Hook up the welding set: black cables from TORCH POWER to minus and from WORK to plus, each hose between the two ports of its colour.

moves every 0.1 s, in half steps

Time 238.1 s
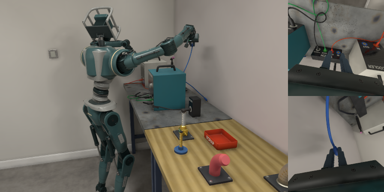C517 R591532687530555578407501536012e534527584 L481581751542591504491500600026e385535771

R489390535520510494500e494466525 L500500500
R490388537520510494500e493462529
R486390540519510492500e489458529
R478396542517510492500e487456531
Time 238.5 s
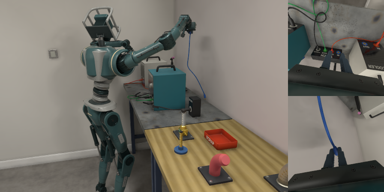C517 R588509695539542582410500543012e533518590 L481581751542591504491500600026e385535771

R471400549515512492500e484452538
R465406554515514490500e480450542
R463410556513514491500e474450545
R461408556513512493500e469448551
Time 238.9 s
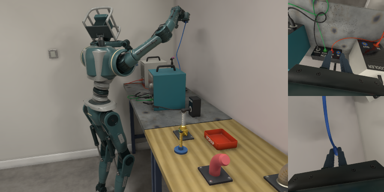C517 R581488707549531582414501551012e528508599 L481581751542591504491500600026e385535771

R461408556513512493500
R459412554513514493500
R447420554514516495500
R433434549512520497500
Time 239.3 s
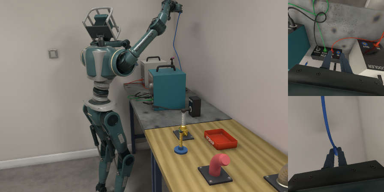C517 R571470719559521578420499560012e520497612 L481581751542591504491500600026e385535771

R415460539506522503500e436446539
R402484528503524510500
R396498522501526514500
R396506520502526516500
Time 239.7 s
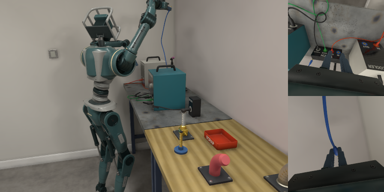C517 R550467725571523566433492574012e506487620 L481581751542591504491500600026e385535771

R396508520502526516500e426468542
R398506520501526514500e420474548
R403504518501524512500
R415506517501520512500
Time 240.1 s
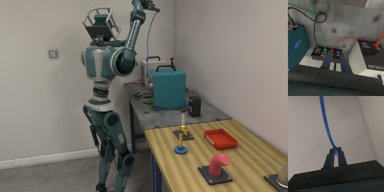C517 R528468729580530553449486585012e490481630 L481581751542590504491500600026e385535771

R435504513501516510500
R449504509501512508500
R464502506500508504500
R480502504500504502500
